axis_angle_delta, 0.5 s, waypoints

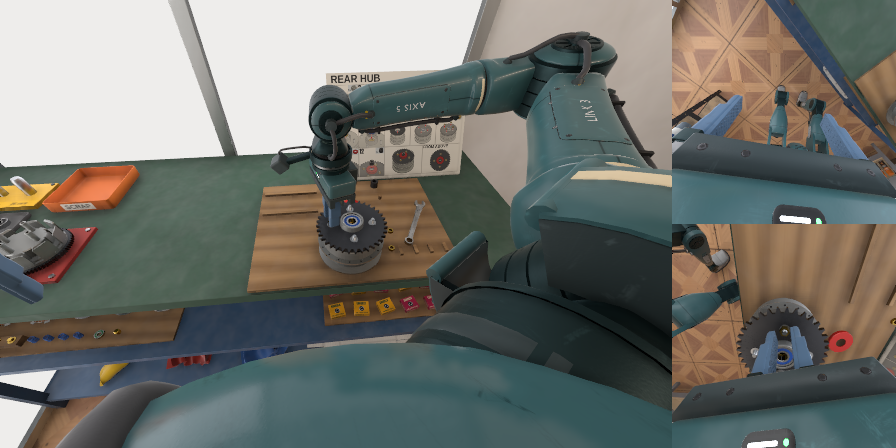R 386 -266 124, 0 1 -100, 96 -28 0, 20. L 378 177 261, 0 0 -100, 0 -100 0, 110. Base. Head -38 47. Camera 93 -49 486, 54 -42 -73, -61 -79 0

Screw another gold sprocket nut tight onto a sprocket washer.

right position: -2.1 -6.0 3.0; rotation: -0.01 -0.01 1.00 53.3; gripper: 2.3
left position: 0.0 0.0 0.0
base: 0.0 0.0 0.0
head: 0.1 0.0
